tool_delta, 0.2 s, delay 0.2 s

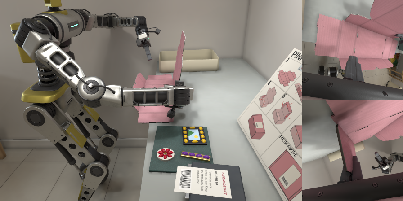R 85 384 874, 2 30 95, -99 -15 7, 3. L -28 321 1184, 22 86 -47, -12 -45 -88, 0. Base. Camera 1230, -3 44 90, 100 6 0

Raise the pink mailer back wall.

R501500500500500500497 L582485542483500498501
